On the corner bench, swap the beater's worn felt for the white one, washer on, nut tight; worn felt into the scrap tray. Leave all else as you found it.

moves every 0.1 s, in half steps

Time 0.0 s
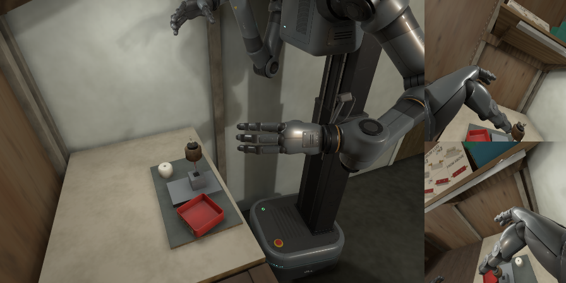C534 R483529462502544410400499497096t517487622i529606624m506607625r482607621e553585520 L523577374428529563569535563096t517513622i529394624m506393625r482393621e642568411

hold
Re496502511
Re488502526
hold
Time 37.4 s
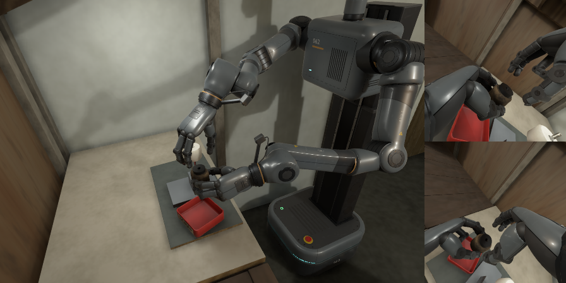C534 R484601384495600496426494433064t517506624i527586625m506587625r487540567e538569486 L486619380419529551554500584040t517482623i526425625m506426624r486457556e622622401

R507500479503498496500e521464470 Li501507499m499508498
R501498493 Li501507499m499509498
Li501507499m499509498
Li501506499m499509498
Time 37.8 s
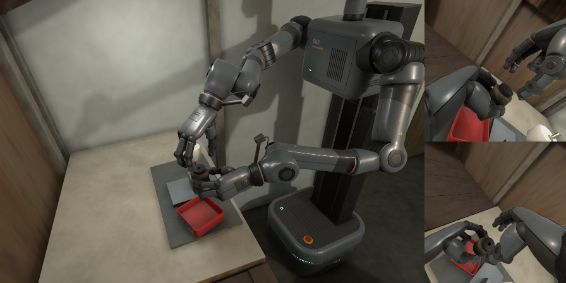C534 R484601382496600497427495432064t517506624i527586625m506587625r487540567e541564482 L486618380419529552554500584040t517482623i526426625m506426625r486457556e622622401

Rm500499500 Li501506499m499509498
R498512501t500505500i500496500m500495500 Li501507499m499509497
R495534503e496506504 Li501507499m499509497
R493544504i500496500m500495500e495506507 Li501507499m499509497
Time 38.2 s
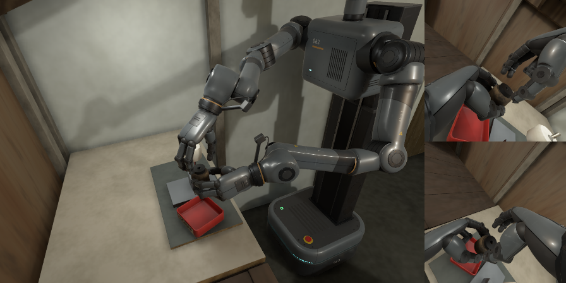C534 R484604382496600497427495432057t517510624i527584625m506583625r487540567e540565483 L486618380419529552554500584040t517482623i526426625m506426625r486457556e622622400

R491540504t500504500i500496500m500495500e496504504 Li501506499m499508498
R495526503t500504500i500496500m500495500e499504503 Li501506499m499508498
R498510501t500504500i500495500m500495500e500502500 Li501506499m499508498
Rt500504500i500495500m500495500 Li501507499m499509497
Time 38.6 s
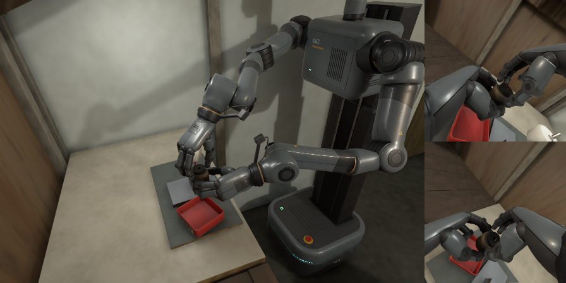C534 R482610383496600497427495432046t517514624i526578625m506577625r487540567e540565483 L486619380419529552554500584040t517482623i526426625m506426625r486457556e622622401

Rt500504500i499494500m500495500 Li501507499m499509497
Rt500504500i499494500m500495500 Li501506499m499509497
Rt500504500i499494500m500495500 Li501506499m499508498
Rt500504500i499494500m500495500 Li501506499m499508498
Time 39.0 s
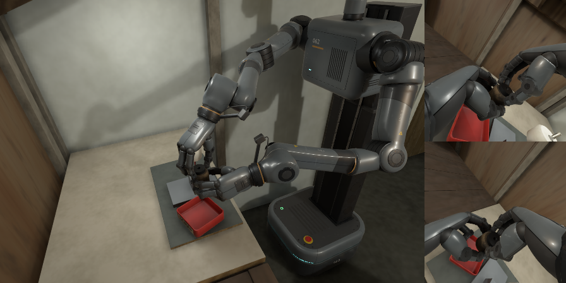C534 R482610382496600496427495432036t517518624i526571625m506570625r487540567e540565483 L486619380419529552554500584040t517482623i526425625m506426625r486457556e622621401

Rt500499500i499494500m500495500 Li501507499m499508498
Ri499493500m500499500 Li501507499m499509498
Rt500506499i500497499m500498499 Li501506499m499509497
Rt501509499i500497499m500497499r500500498 Li501506499m499509497
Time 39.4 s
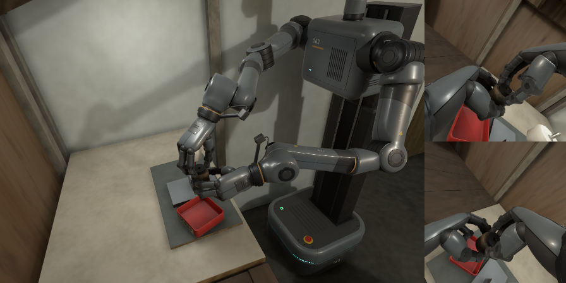C534 R482610382496600496427495432033t517518624i525567625m506568625r487540567e540565483 L486619380419529552554500584040t517482623i526426624m506426625r486457556e623622401

Rr500500497 Li501506499m499508497
R500490500t501508499i500495499m500496499 Li501506499m499508498
R501476502r500500497e489482505 Li501506499m499508498
R498462514500502500500t500507499i500495499m500496499r500500497e472480525 Li501506499m499508498
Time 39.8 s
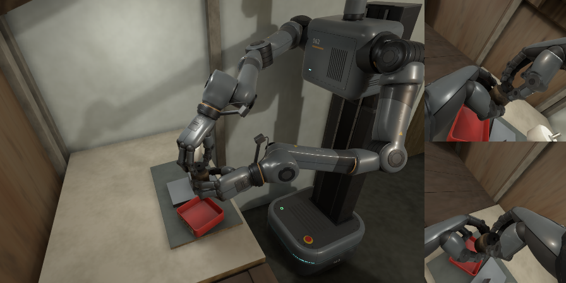C534 R482607383496600496426495432029t517521623i525566625m506567624r487540563e539564484 L486619380419529552554500584039t517482623i526426624m506426624r486457556e622622400

R495452534500504500500t500508499i500495499m500496499e455486545 Li501506499m499508498
R488462553500504500500t500509499i500494499m500495499r500500497e447496564 Li501506499m499509498
R485484570500506500500t501511498e447514578 Li501506499m499509497
R484500580500508500500t501512498i499493498m500494498r500501498e453528581 Li501506499m499509497
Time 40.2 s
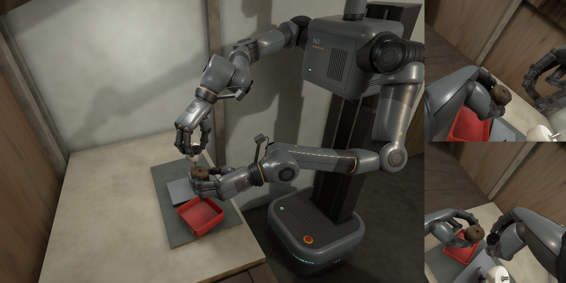C534 R480601395495600496424494436028t516521624i525565625m506566625r487540560e529563497 L486618380419529552554500584040t517482623i526426624m506426624r486457556e623622400

R484504580500508500500t501514498r500501498 Li501507499m499509497
R485506577502508499500i499492498m500493498 Li501506499m499508498
R485504570501508497500t502516497r500501498 Li501506499m499508498
R487504555 Li501506499m499508498
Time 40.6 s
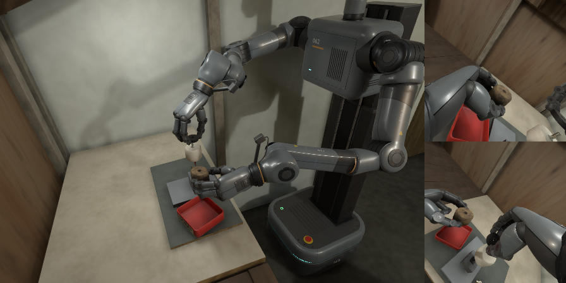C534 R477602411496600497420494440027t516521624i525565625m506566625r487542557e522568513 L486618380419529552554500584040t517482623i526426624m506426625r486457556e622621400

R492502542500504500500m500493497r500501499 Li501507499m499509497
R496502524t501511498i500494498m500494498r500501499 Lt502485497i501507499m499509497
Li501506499m499509497
R500500500502500499500m500495498 Li501506499m499508498
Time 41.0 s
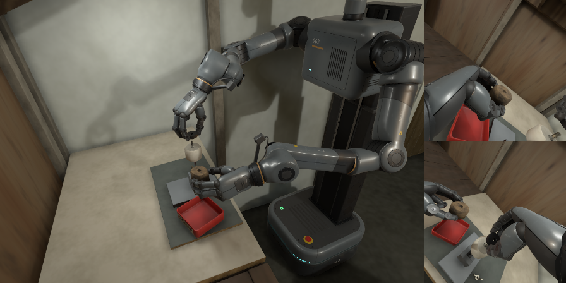C534 R476602415495600496419494441028t516521624i525565625m506566625r486543556e521570519 L486618380419529552554500584040t517482623i526426624m506426624r486457556e622621401

Rt501512498 Li501506499m499508498
Li501506499m499508498
R498502501 Li501507499m499508498
R496506500 Li501507499m499508498
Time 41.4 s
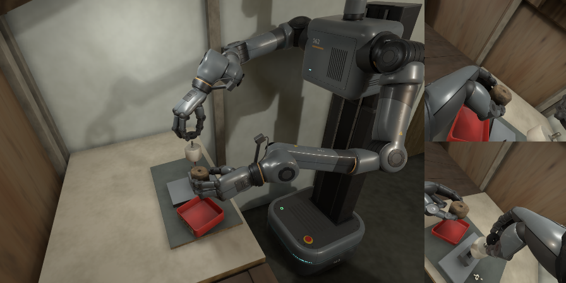C534 R476602415496600497419495441028t516521624i525565625m506566624r486543556e521570518 L486618380419529552554500584040t517482623i526425624m506426624r486457556e622621401

R497510499 Li501507499m499508498
R499510498 Li501507499m499509498
R500510500 Li501507499m499509498
R498510501 Li501507499m499509497
